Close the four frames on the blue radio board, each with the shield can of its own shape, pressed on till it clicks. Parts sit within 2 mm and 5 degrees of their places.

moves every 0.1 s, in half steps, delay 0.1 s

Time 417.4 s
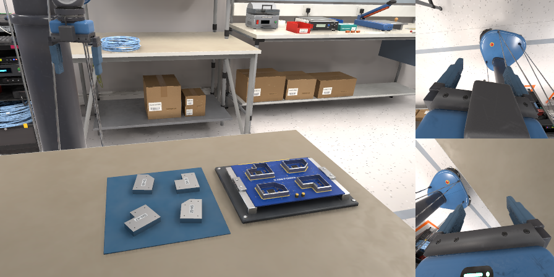C526 R369532381504600495485495401094e327501448 L415558460500600500400500501094e397504538

hold
B500502499
B500508496
B500516491
B500524487
B501532483
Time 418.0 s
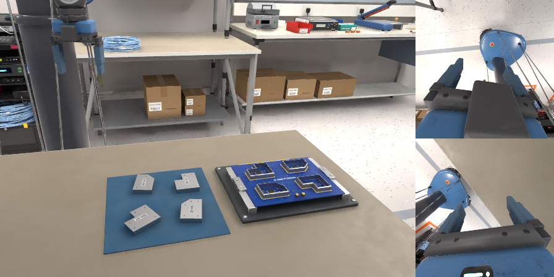C526 R370532381504600495483495402094e330501448 L418558459501600500400501503094e401504537

R508500500 B501538479
B501543477
B501547475
B501550473
B501551471
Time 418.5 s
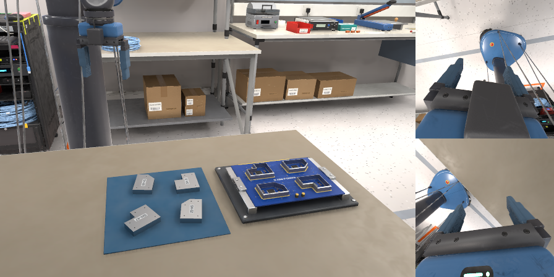C526 R383532378503600494474495403094e347501449 L437558452500600500401500512094e424504532

B502552471
B502551472
B501549474
B501545475
B501541477
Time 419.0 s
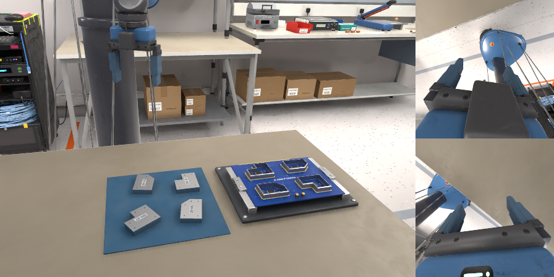C526 R397533374503600494464495407094e368501448 L459558441500600500403500523094e455504522

B501535481
B500528485
B500521488
B500514492
hold
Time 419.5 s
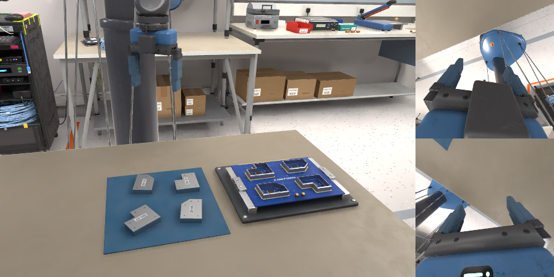C526 R405533371502600494458495409094e382501447 L470558434500600500404500529094e473504514

hold
hold
hold
hold
hold
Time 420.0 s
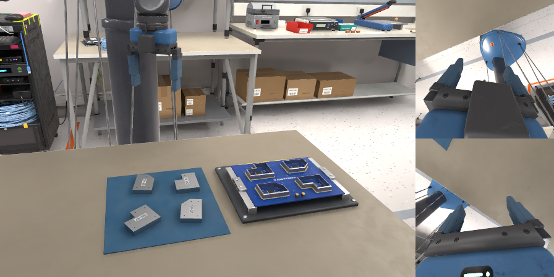C526 R404532371503600494458495409094e383501447 L470558434500600500404500529094e474504513

L504502481500500500460
L502504462500500500460
L500506442500500500460
L499510427497498501500
L499512416495494501500
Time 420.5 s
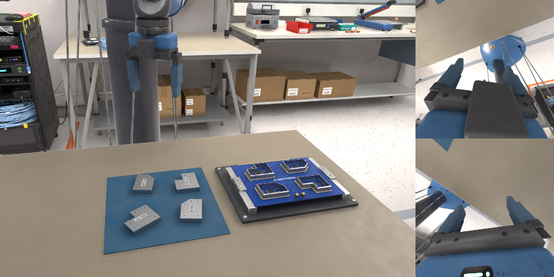C526 R405532371502600494458495409094e383501447 L471559424500600500404500529086e473508506

L500514409492490502468
L504514407486486503500
L504516407484484504500
L501518408482482503500
L501520408480482502500
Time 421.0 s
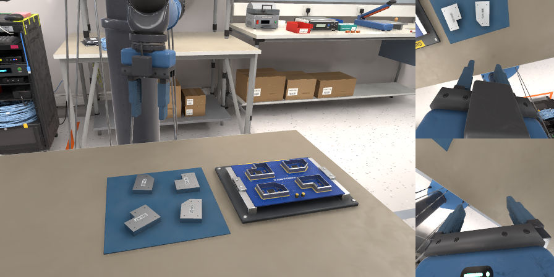C526 R405532371502600494458495409094e383501447 L472564398498599489401500517047e472515486

L501524408478480501500
L502528410478480501500
L504534423483484501500
L504536439486488501500
L501532463490492501500
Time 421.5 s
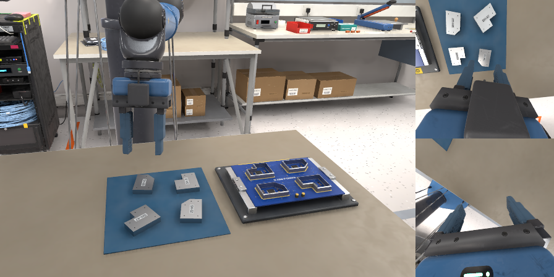C526 R404533371502600494458495409094e383501447 L472572375500596472400500500047e472518472

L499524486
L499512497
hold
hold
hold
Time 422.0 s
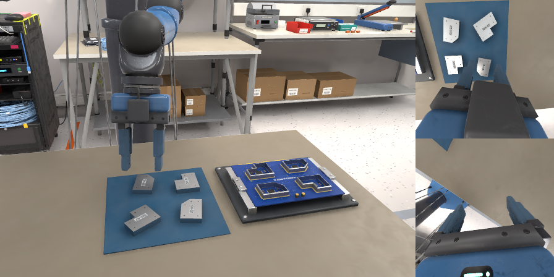C526 R404532371502600494458495409094e383501447 L472576371500595469400500498047e472518469

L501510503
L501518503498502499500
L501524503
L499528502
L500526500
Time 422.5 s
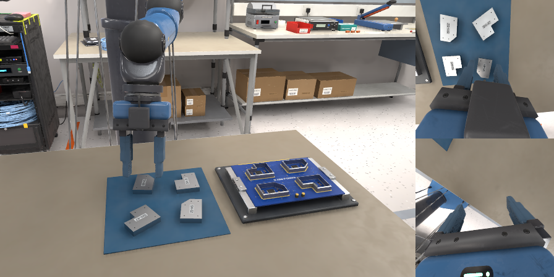C526 R404532371502600494458495409094e383501447 L473581372500595468400500499047e472518470

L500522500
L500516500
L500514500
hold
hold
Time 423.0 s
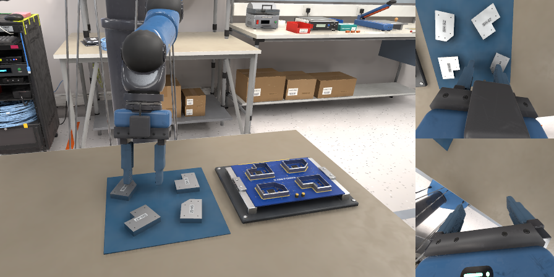C526 R404532371502600494458495409094e383501447 L472584371500595468400499499046e472518469

hold
L502502501
L500490500
L493480496501504498500
L485478494501510498500
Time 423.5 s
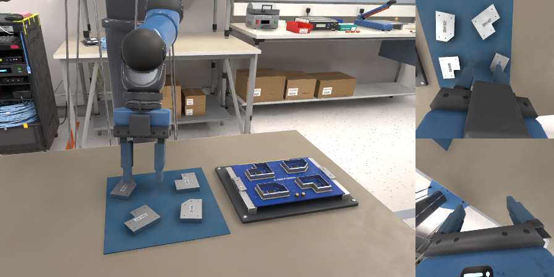C526 R404533370502600494458495409094e383501447 L472583371500595469400500499047e472518469

L476484490500518500500
L467490485500526500500
L470498484500524500500
L477502488500518500500
L486502492500510500500
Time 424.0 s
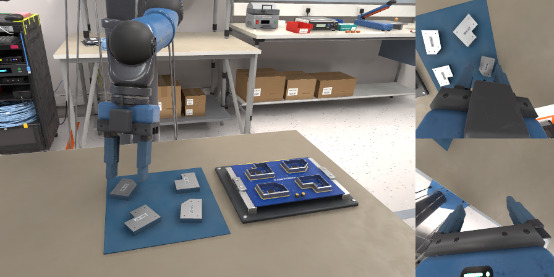C526 R404532371502600494458495409094e383501447 L465580368494595469402500518047e472518466

L497500498500504500500
hold
hold
hold
hold
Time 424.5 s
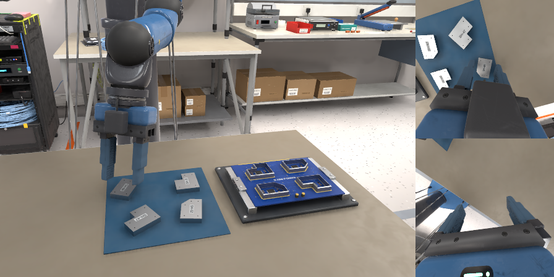C526 R404532371502600494458495409094e383501447 L464580367494595470402500521047e472518465

L500508500
L500516500
L500520500
L500518500
L500514500
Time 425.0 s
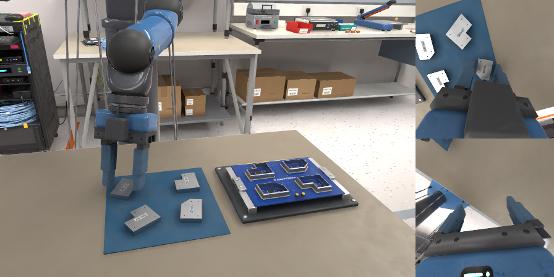C526 R404532371502600494458495409094e383501447 L464584367494595470402500521047e472518464

L500510500
hold
hold
L500500500
hold
L500500500500500500474
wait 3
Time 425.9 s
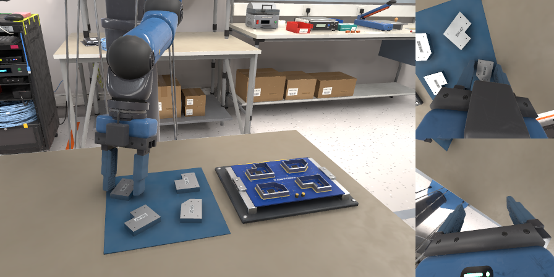C526 R404532371502600494458495409094e383501447 L464586367494595470402500521047e472518464

hold
hold
L502496501
L505482503
L514466504
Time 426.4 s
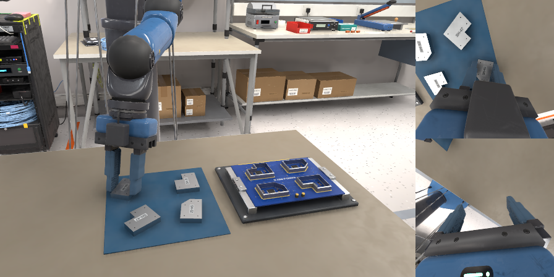C526 R404532371502600494458495409094e383501447 L464585367494595470402500521034e472518464

L534456506500506500500
L554454511500514500500
L572460515500522500500
L583468517500530500500
L589476518501536498500
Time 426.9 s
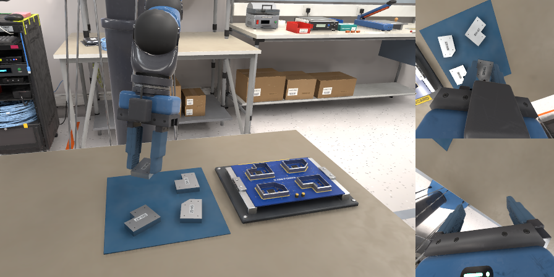C526 R404532371502600494458495409094e383501447 L476574370490595470405500531034e472518466

L590484516501538498500
L592488518501540498500
L594492519501540498500
L593494520501540498500
L593496520500542500500
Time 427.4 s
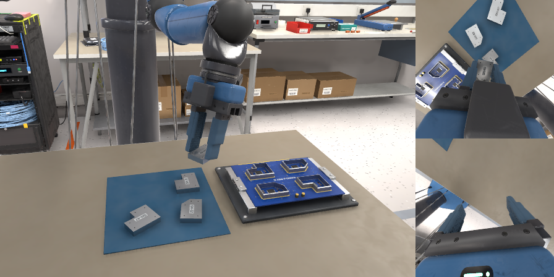C526 R404532371502600494458495409094e383501447 L501570375480595476423500563034e475518460

L593500520500542500500
L593504520501542498500
L593506520501542498500
L591508519501540498500
L583510517501536498500
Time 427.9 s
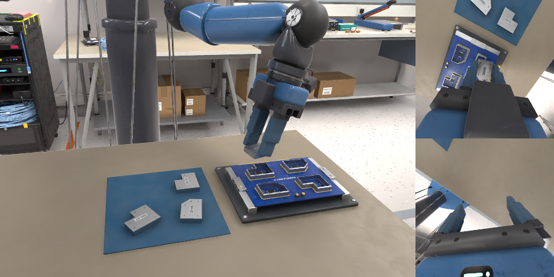C526 R404532371502600494458495409094e383501447 L527570381472595485454500589034e489515448

L570512516501528498500
L548514510501518498500
L526514506499508497500
L511508504
hold
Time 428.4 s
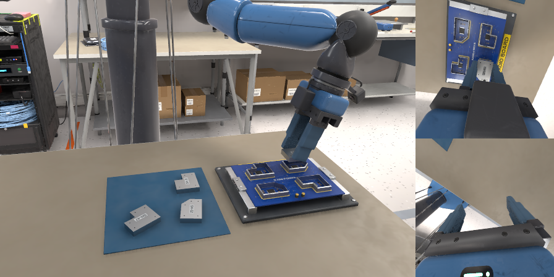C526 R405532371502600494458495409094e383501447 L543574385470595492475500597034e501510441

L500498500500500500500
hold
L500500500
L500508500502500501500
L498514499502498501500
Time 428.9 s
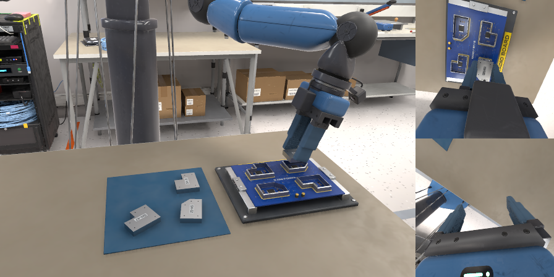C526 R404532371502600494458495409094e383501447 L544575385470595492475500597034e501510441

L498512499
L500510500
L502510501
L502508501
L499510502
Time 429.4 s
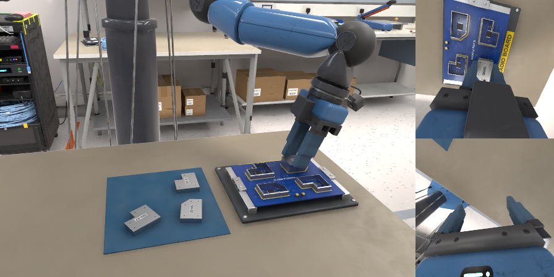C526 R404532371502600494458495409094e383501447 L544578385470595493474499597034e502509440

L500514500
L500518500
L498516499
L498520499
L498524499
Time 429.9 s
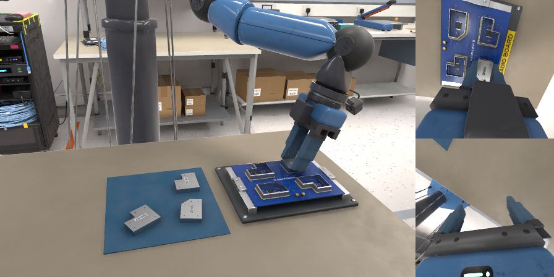C526 R404532371503600494458495409094e383501447 L544580385470595492474500597034e502509440

hold
hold
L498514499
L500506500
L500498500
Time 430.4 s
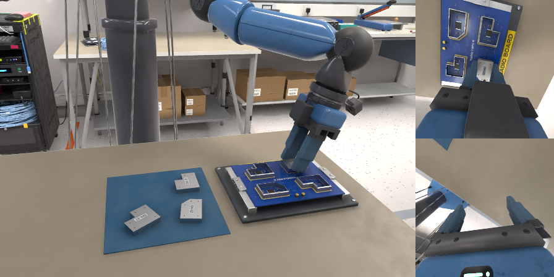C526 R404533371502600494458495409094e383501447 L544580385470595492474500597034e502509440

L500494500
hold
L500498500
hold
hold
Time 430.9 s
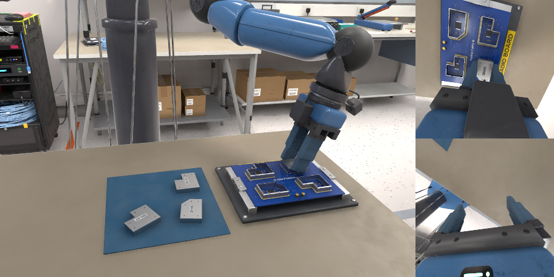C526 R404532371502600494458495409094e383501446 L544580385470595492474500597034e502509440

hold
L500498500502500501521
hold
hold
hold
L500500500500500500500
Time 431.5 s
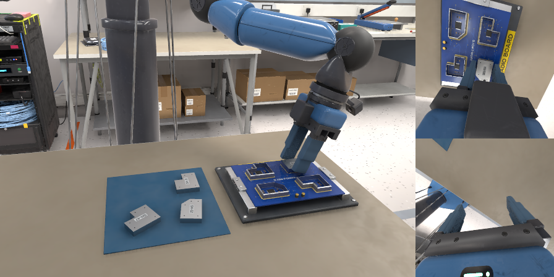C526 R404532371502600494458495409094e383501447 L544580385469595493474499597046e502509440

hold
L497498501
L490482501500498500500
L479466497500494500500
L455462490500476500500
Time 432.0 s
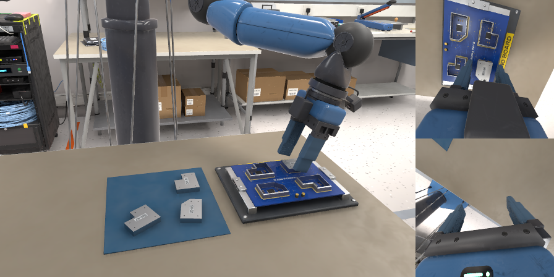C526 R405533371502600494458495409094e383501447 L542577384470595492473500596055e501510441

L432466485500454500500
L421476483499440502500
L420484482499432502500
L422490482499428502500
L425496481499428502500
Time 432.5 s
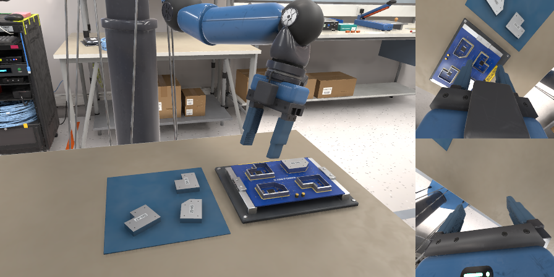C526 R404532371502600494458495409094e383501446 L523570380478595478430500571055e485516451

L426502484499428502500
L429506486497428501500
L429510486497428501500
L431514487499430502500
L435522487499436502500
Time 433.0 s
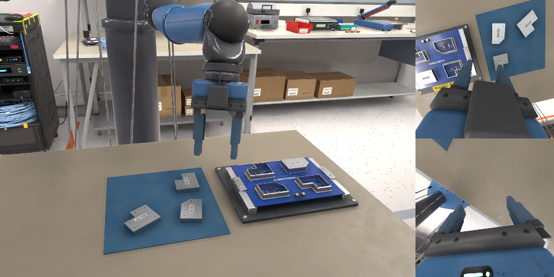C526 R404532371502600494458495409094e383501446 L503572375497595468400500510055e472518466

L443530490497448501500
L462532494499468502500
L482528499499486502500
L494516499
hold
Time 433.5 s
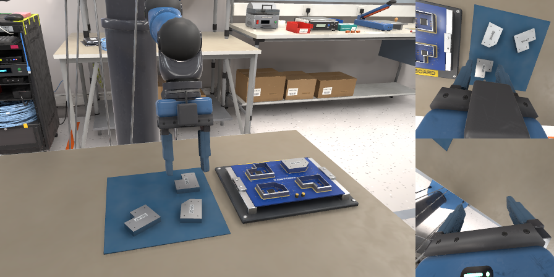C526 R404533370502600494458495409094e383501447 L492579373508594468403500476055e471518470

hold
hold
hold
L499508502
L499518502
L500524500
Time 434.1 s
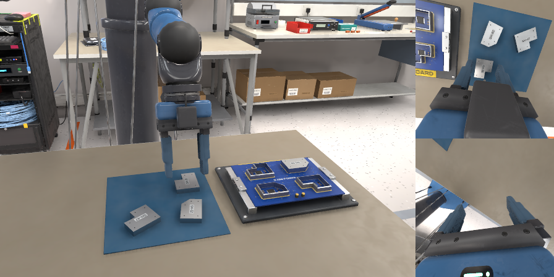C526 R404532371502600494458495409094e383501447 L492581373508594468403500476055e471518470

L500522500
L502518501
L500512500
hold
L500500500
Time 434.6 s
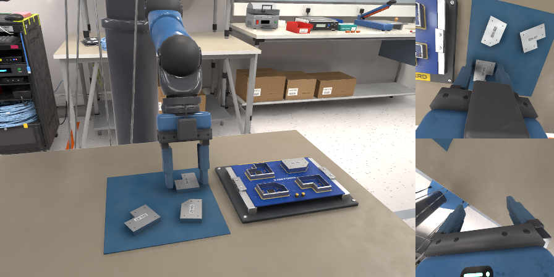C526 R404532371502600494458495409094e383501447 L492586373508594468403500476055e471518469

hold
hold
L500500500500500500474
hold
hold
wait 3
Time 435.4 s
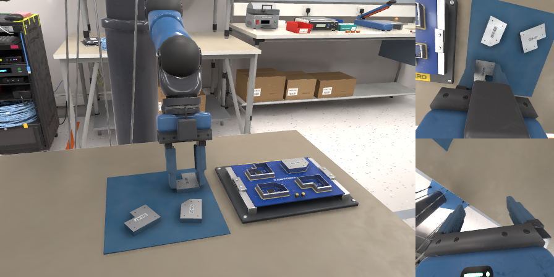C526 R404532371502600494458495409094e383501447 L492586373508594468403500476042e471518469

L502496501
L504480500
L510464499500498500500
L532454498503488499500
L553450497503474499500
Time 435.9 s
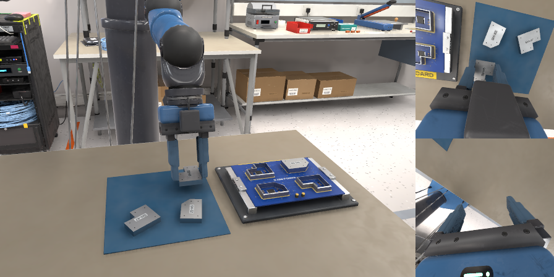C526 R404532371502600494458495409094e383501447 L494580373508594468403500475042e471518470

L571456494500456500500
L583466494500442500500
L585476495501436498500
L579486496501436498500
L576492497500436500500
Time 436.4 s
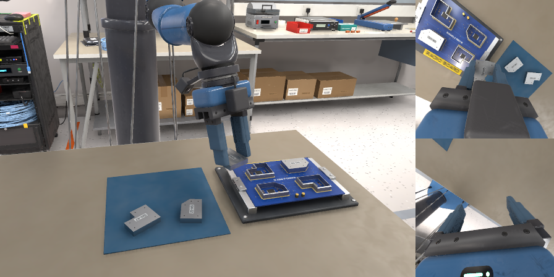C526 R404532371502600494458495409094e383501447 L515571372522595476427500432042e473518461

L576492497500436500500
L574496497501436498500
L572500496501436498500
L574502497500436500500
L573506499500438500500
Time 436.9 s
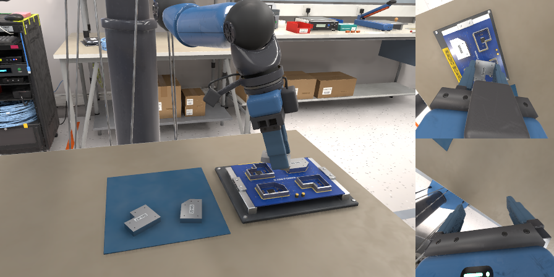C526 R404532371502600494458495409094e383501447 L536570371532595494481500402042e481516447

L567510498499444497500
L558512497499452497500
L540514498500468500500
L523514500500484500500
L511508502
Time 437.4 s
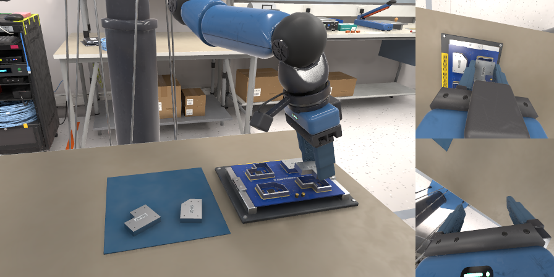C526 R405533370502600494458495409094e383501447 L552574370532594508524501403042e491510434

hold
hold
hold
L501508498
L499516497
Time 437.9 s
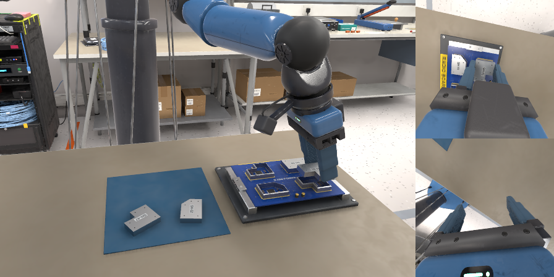C526 R404532371502600494458495409094e383501447 L552574371532594509525500403042e492510433

L498514499
L500510500498500499500
L500510500
L499510502
L499510502
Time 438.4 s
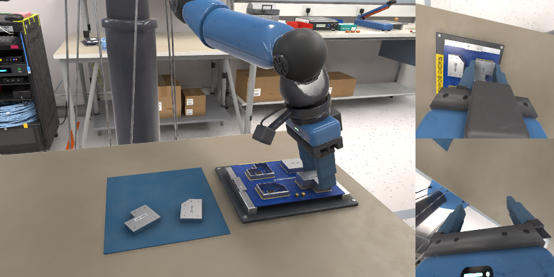C526 R404532371502600494458495409094e383501447 L552578370533594508525500403042e492509433

L500512500
L501514498
L503516499
L502520501
L502524501
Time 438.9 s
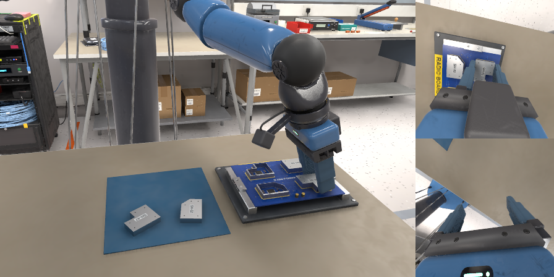C526 R404532371503600494458495409094e383501447 L552580370533594508525500403042e493509432

hold
hold
L500514500
L500506500
L500498500
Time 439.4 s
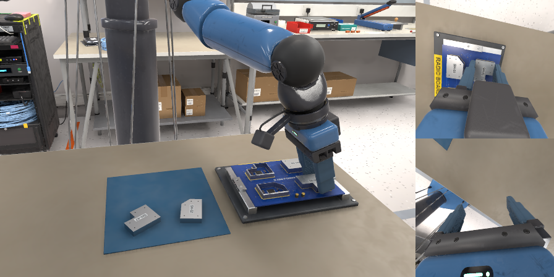C526 R404532371502600494458495409094e383501447 L552580371533594508525499403042e492509432

L498494499
L498496499
L500498500
hold
hold
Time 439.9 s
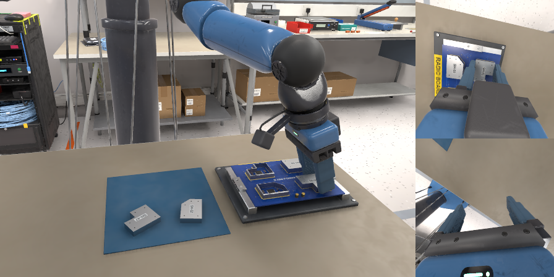C526 R404532371502600494458495409094e383501446 L552580371533594508525499403042e492509433

hold
L498500499502500501521
hold
hold
L500500500
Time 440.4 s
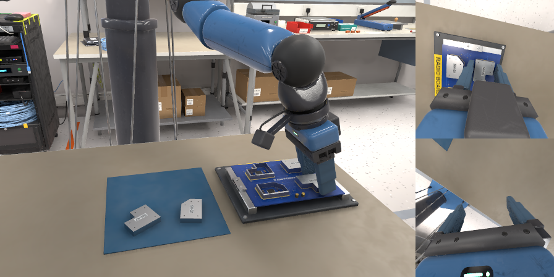C526 R404532371502600494458495409094e383501447 L552580370533594508525500403056e492509433

hold
hold
L496490500
L485474498
L464466490500506500500
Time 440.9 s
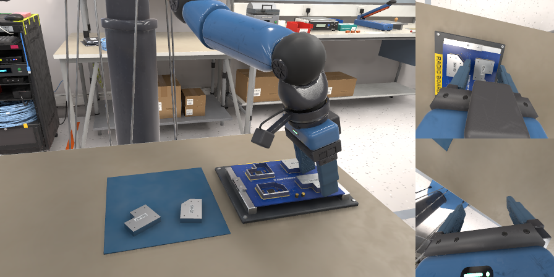C526 R405533371502600494458495409094e383501447 L552579370532594509525500403063e492509432

L440468483500516500500
L420472478500526500500
L409478474500534500500
L404486470500540500500
L404492470500542500500
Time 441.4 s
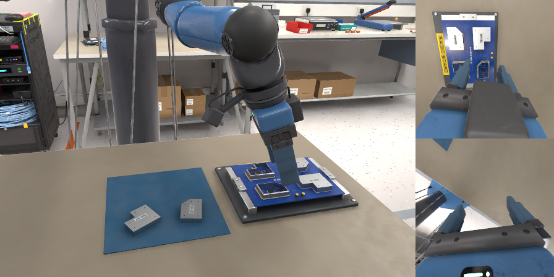C526 R404533371502600494458495409094e383501447 L532571364534594501502500400063e484513437

L404494470501544503500
L402498469501546503500
L401502471500544500500
L401506471500544500500
L399510470501546503500
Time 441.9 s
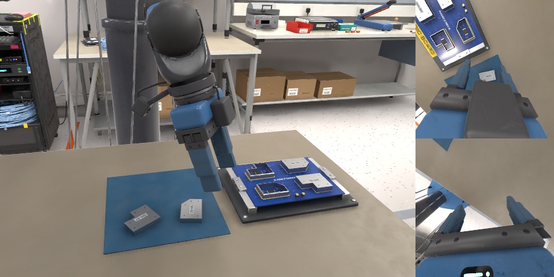C526 R405532371502600494458495409094e383501446 L504570355531594487460501408063e476515442

L401514471499544502500
L409520474499540502500
L421528476500532500500
L443530482500522500500
L468528491
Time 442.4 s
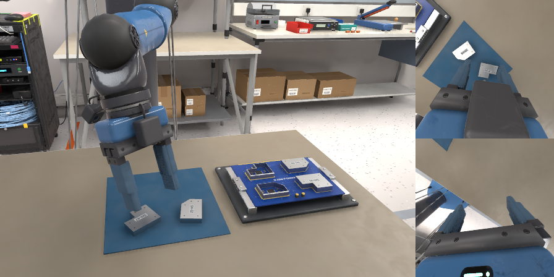C526 R404532371502600494458495409094e383501447 L480576348525594477430501428063e471515441

L486518496499504502500
hold
hold
L502500501
hold
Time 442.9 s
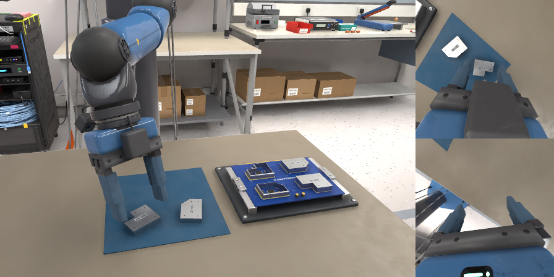C526 R404532371502600494458495409094e383501447 L477579347523594476428500431063e470514440

L500504500
L501512498
L501520498
L500524500
L499520502
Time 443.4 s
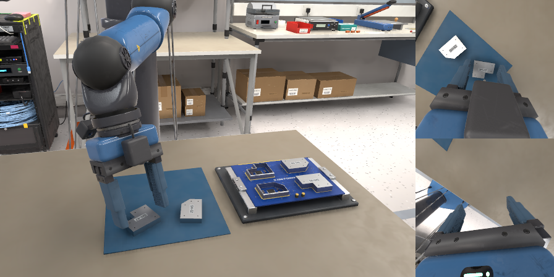C526 R404533371502600494458495409094e383501447 L477583347523594476428500431063e470514440

L499514502
L500508500
hold
hold
L501500503500498500474
hold
